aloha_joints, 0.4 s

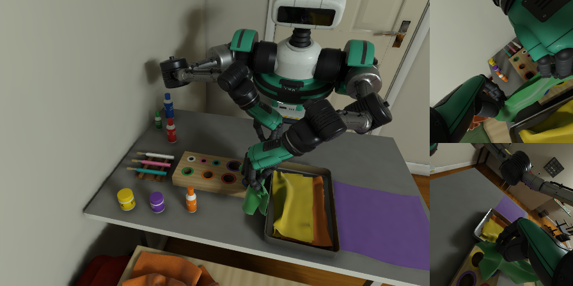R joints 100 41 -70 100 112 -78 -35, 477 -38 158, 0 -1 -100, -9 100 0, 0, tips 16 43 122, 21 56 125, 4 52 124, -12 50 122, -28 51 109. L joints 96 5 -47 47 82 -90 -47, 636 -24 159, 0 0 -100, -9 100 0, 0, tips 12 -48 121, 20 -55 126, 4 -57 126, -13 -49 121, -28 -51 110. Torso joints 165. Base. Camera 1112 10 630, -75 -24 -61, -31 95 1
[1.677, 0.079, -0.827, 0.820, 1.436, -1.565, -0.822, 0.00, 0.012, -0.048, 0.121, 0.020, -0.055, 0.126, 0.004, -0.057, 0.126, -0.013, -0.049, 0.121, -0.028, -0.051, 0.110, 1.746, 0.710, -1.223, 1.739, 1.959, -1.363, -0.618, 0.00, 0.016, 0.043, 0.122, 0.021, 0.056, 0.125, 0.004, 0.052, 0.124, -0.012, 0.050, 0.122, -0.028, 0.051, 0.109, 0.165, 0.000, 0.000, 0.000]

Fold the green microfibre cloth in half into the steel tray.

[1.588, 0.163, -0.829, 0.929, 1.438, -1.548, -0.831, 0.00, 0.020, -0.076, 0.105, 0.020, -0.034, 0.116, 0.005, -0.044, 0.120, -0.013, -0.050, 0.121, -0.028, -0.051, 0.110, 1.719, 0.676, -1.284, 1.759, 1.910, -1.280, -0.601, 0.00, 0.017, 0.057, 0.117, 0.020, 0.046, 0.121, 0.005, 0.049, 0.122, -0.012, 0.050, 0.122, -0.028, 0.051, 0.109, 0.166, 0.000, 0.000, 0.000]
